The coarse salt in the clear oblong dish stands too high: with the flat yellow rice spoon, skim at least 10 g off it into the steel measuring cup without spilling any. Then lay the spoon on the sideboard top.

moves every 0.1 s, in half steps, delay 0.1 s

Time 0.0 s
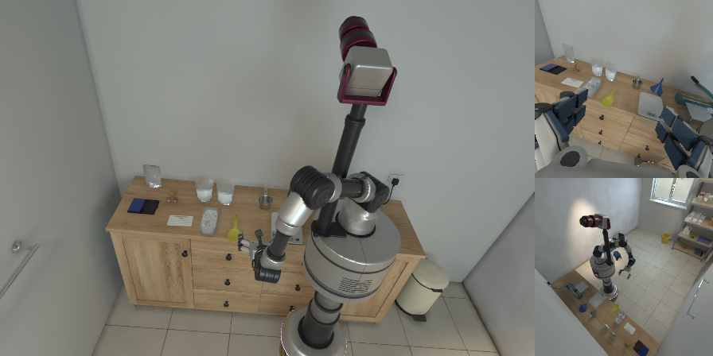C537 R515741472488539591599502512120e546640431

hold
R500502500
R500510500e500510500
R500522500e500522500
R500532500e500532500
R500540500e500538500
R500548500e499546498
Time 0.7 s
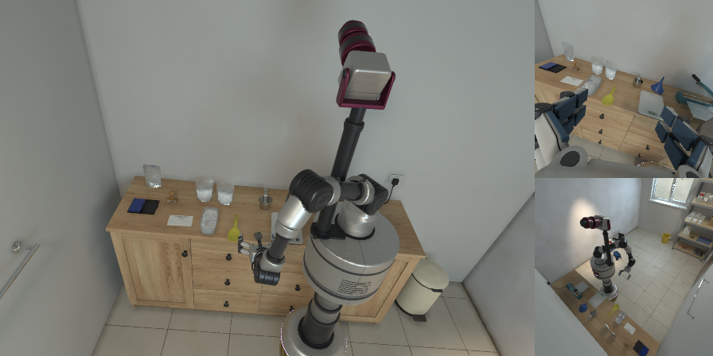C537 R515746472488539591599502512120e546644431

R500552500e496552498
R500548500e499546498
R500542500e500542500
R500540500e500540500
R500540500e500538500
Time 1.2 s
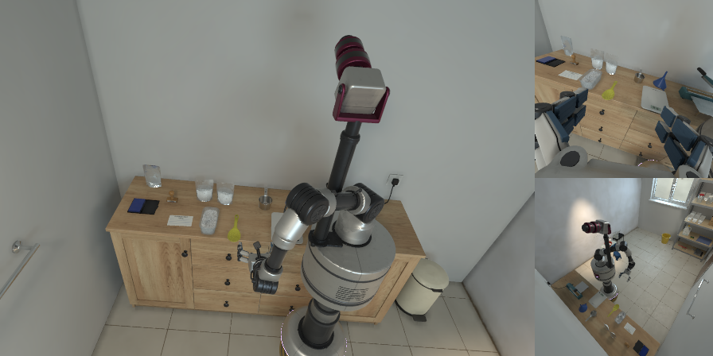C537 R515758472488539591599502512120e546656431

R500538500e500538500
R500536500e501536502
R500540500e500540500
R500542500e500542500
R500540500e501540502
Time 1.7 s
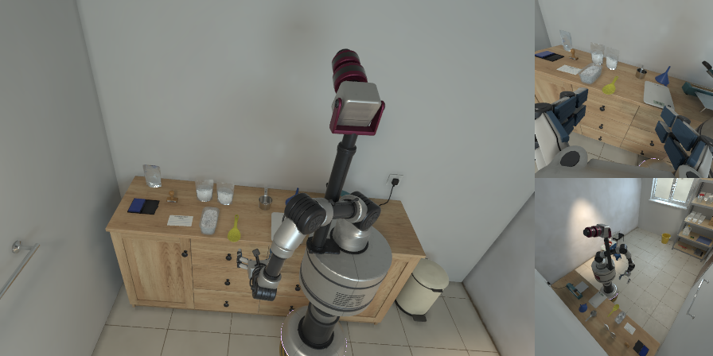C537 R515767472488539591599502512120e546667431

R500544500e500544500
R500542500e500542500
R500542500e500542500
R500540500e500540500
R500540500e500540500
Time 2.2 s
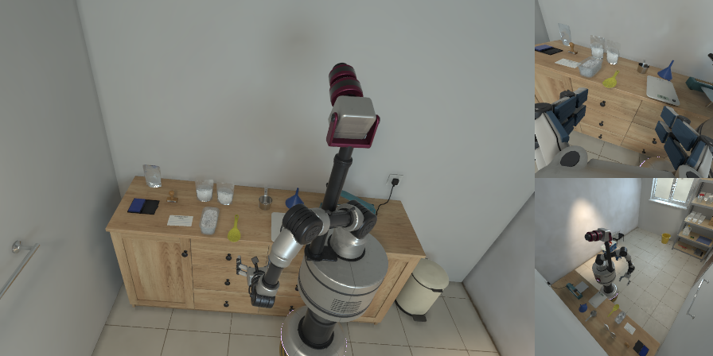C537 R515780472488539591599502512120e546678431

R500540500e500540500
R500540500e500540500
R500538500e500538500
R500536500e500538500
R500538500e500538500
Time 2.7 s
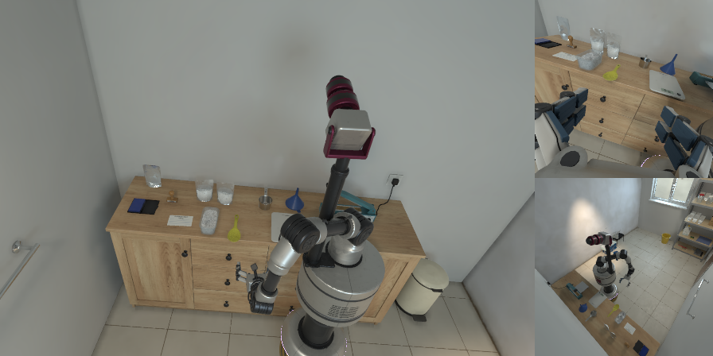C537 R515790472488539591599502512120e546688431

R500534500e503536501
R500526500e505528504
R500514500
hold
hold
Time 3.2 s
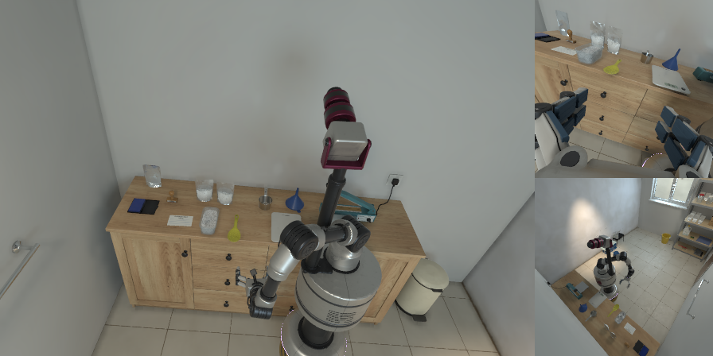C537 R515798472488539591599502512120e546696431

hold
hold
hold
R499488479502494503500
R497472457504486507500
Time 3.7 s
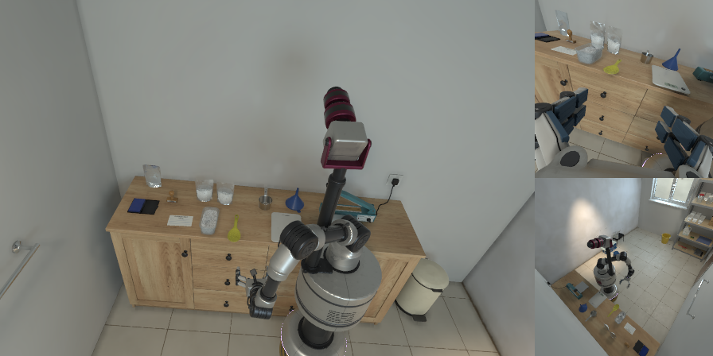C537 R515798472488539591599502512120e546696431

R497454431506476510500
R497440412507470515500
R499428397505468516500
R500418387505464516500
R504412386503464517500
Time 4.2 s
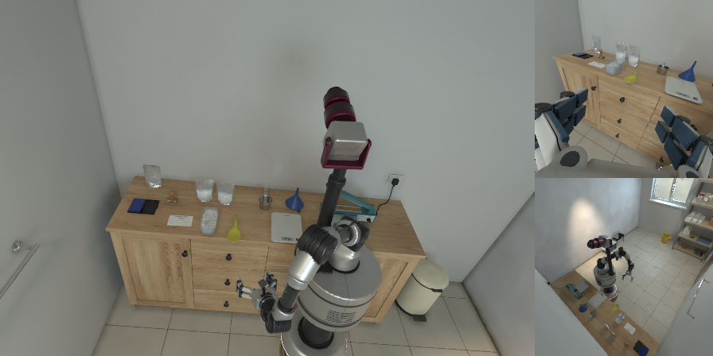C537 R514783450462532587592512536120e559689422

R507410390501464516500
R509406393499466513500
R508400396496466509500
R508394403495470508500
R509388409493472507500
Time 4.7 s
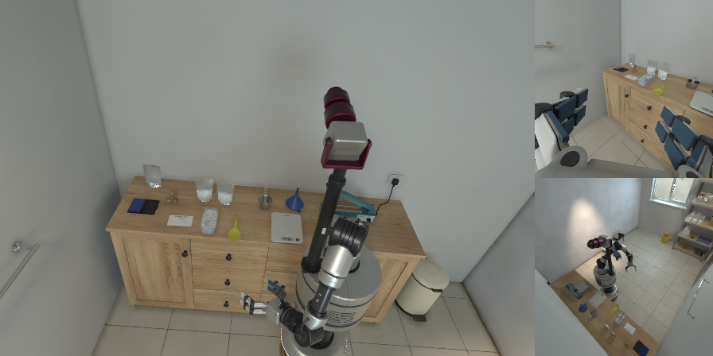C537 R516758421433527569574522563120e579676420

R507382418492474505500
R506380426490474504500
R502374435491476501500
R503368444490478499500
R503364456490478499500
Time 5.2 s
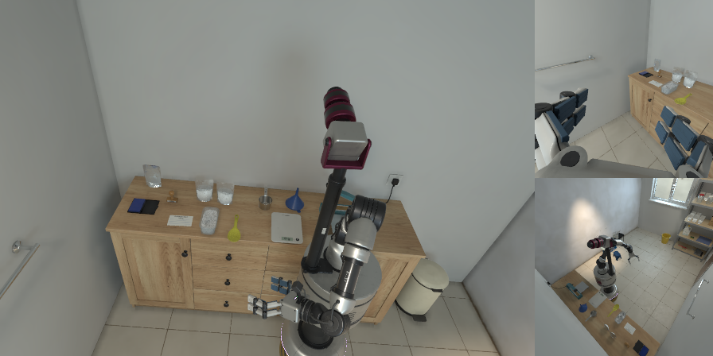C537 R518726401419530550558530576120e593661431

R502362466488478500500
R501362476487478499500
R501358483487478499500
R505358492490478499500
R506356499488476500500
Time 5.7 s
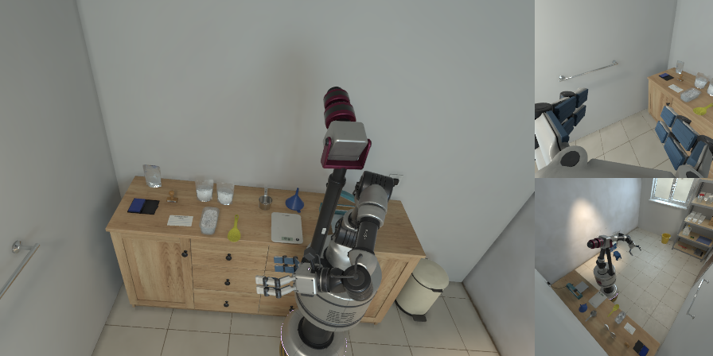C537 R519689394412536529542537583120e601651450

R508358505487474501500
R509360511488474503500
R513360513489474505500
R517358515487472506500
R522360520486470508500
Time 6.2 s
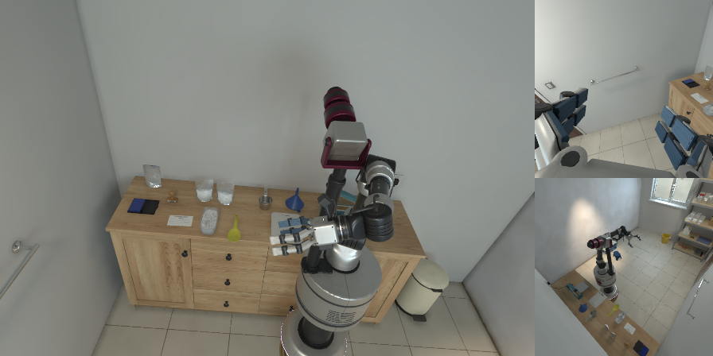C537 R522651396407537504522546586120e607646468

R525360525486470511500
R530364529487470513500
R532366532485472514500
R532366539485472517500
R530366545485474521500
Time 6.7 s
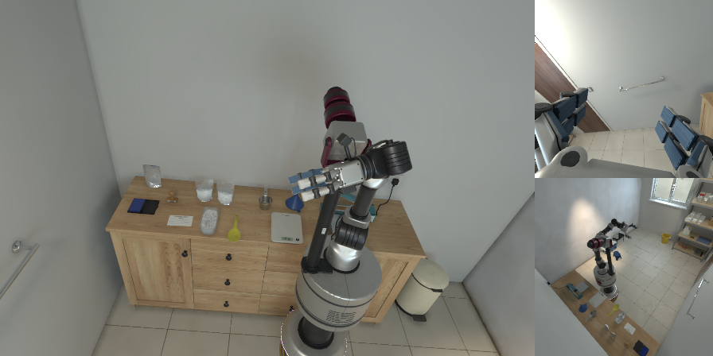C537 R529614403407526474494558581120e611645481

R529370555486478523500
R528376560484480524500
R523376571484486524500
R516382582483492525500
R505390591484500527500
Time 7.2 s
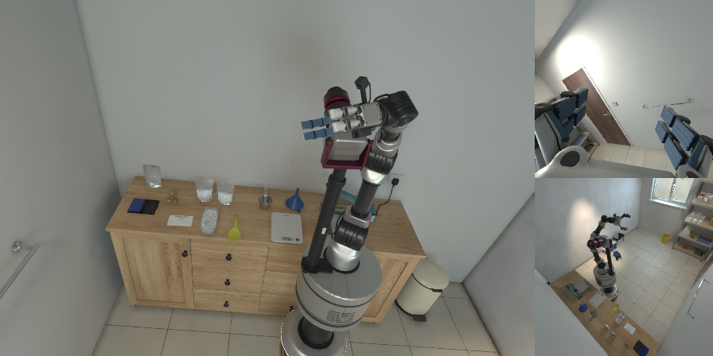C537 R536581420410503456468564570120e616646489

R497398601483508525500
R485416608485516521500
R474432613483524518500
R469450616482530513500
R467464617485532510500
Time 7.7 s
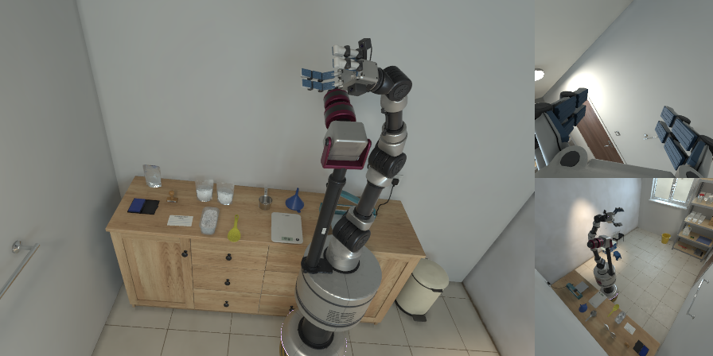C537 R534557447408479468463567564120e621646487

R470474622486534508500
R472482626485536507500
R483490624486536504500
R491494619487534501500
R500498602488528500500
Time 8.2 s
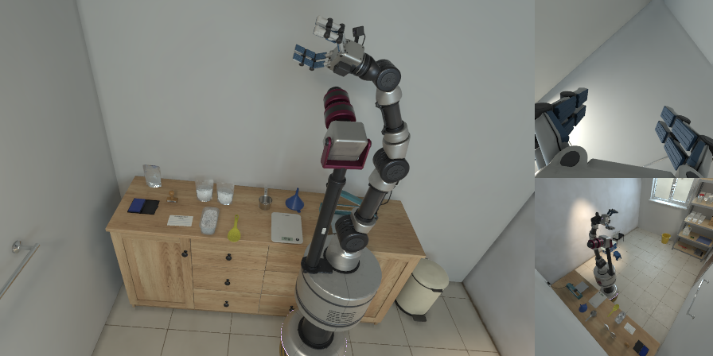C537 R529551478404471499477572565120e622646480

R502502579491522501500
R501504547494514501500
hold
hold
hold
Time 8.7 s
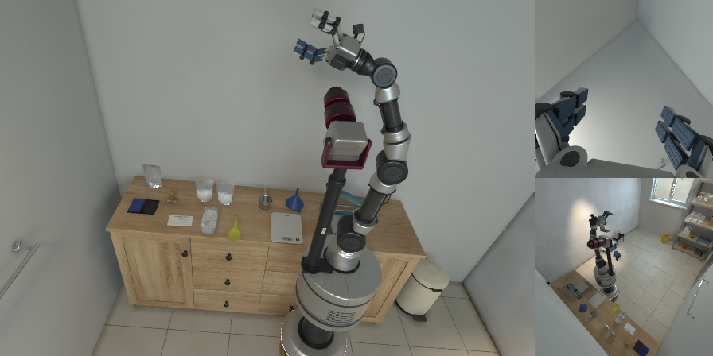C537 R529551492406470512484576564120e621646477

hold
hold
R498502501
hold
hold
R500502500
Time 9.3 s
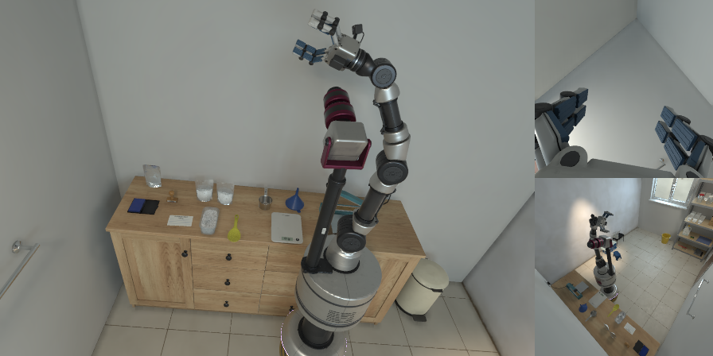C537 R529551492405470513484576563120e622646477

hold
hold
R505502527497508499500
R512504556494516499500
R522508585490524499500
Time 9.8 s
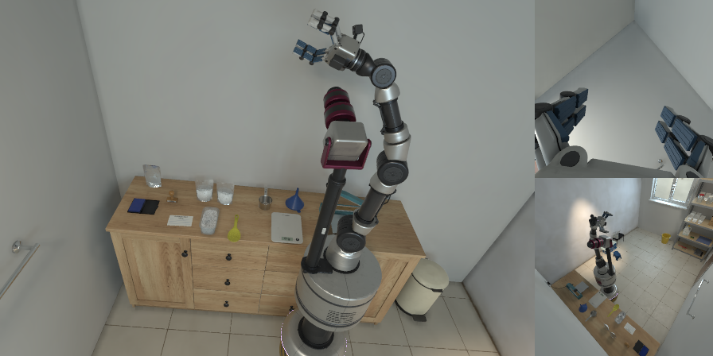C537 R530552495406470516487577563120e622646476

R529514602487528499500
R537524616485532495500
R541538626483536492500
R542556627481534488500
R536572621479530485500
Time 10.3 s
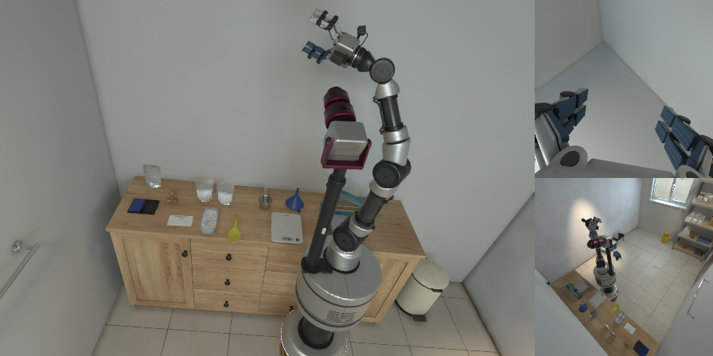C537 R538558523413478544506584554120e620646471

R530588616477524482500
R521598609476518480500
R514608605476512480500
R507612597476508480500
R502618591474504481500
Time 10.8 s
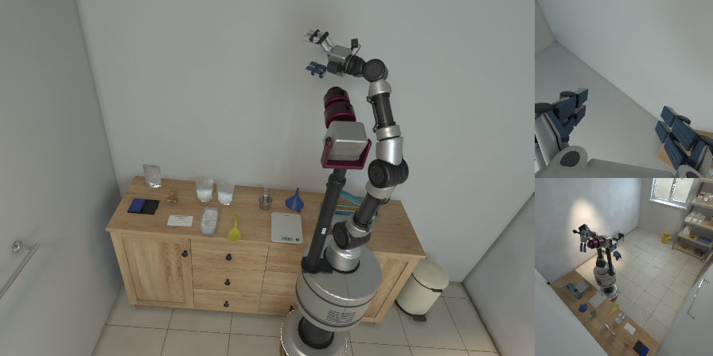C537 R544583552419503559527590533120e616646468

R496622585474502481500
R495624579472500482500
R493626573473498484500
R493628568473496484500
R490630563473494486491
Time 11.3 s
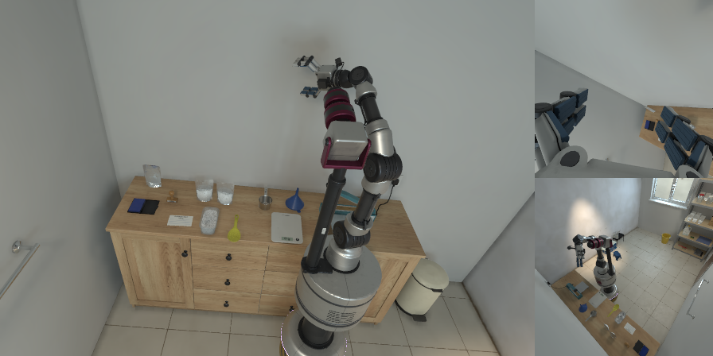C537 R543615573421529555541590512120e612645474

R491632557473496486500
R492634552473496486483
R492636547474496488500
R493638545474496488485
R497638540474498488500
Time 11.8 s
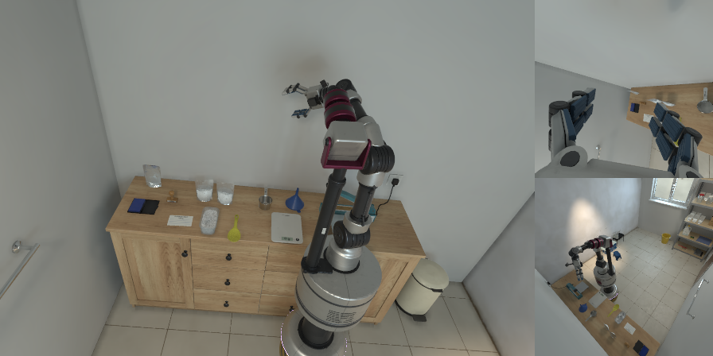C537 R541651588424549542551586492101e609645484

R499638536474498488485
R501640532472500489500
R505640530475500490486
R506642525476500489500
R507644519475502487486
